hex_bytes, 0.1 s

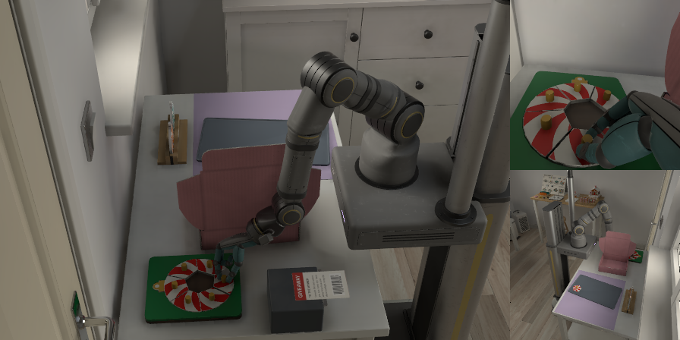R -74 1173 1043, -21 83 -51, -91 2 41, 2, tips 14 29 105, 13 51 105, 6 37 56. Base. Camera 1200, 0 64 77, 100 1 0

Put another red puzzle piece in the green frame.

800800800800800800F598008008007FF81C800800800800800800800
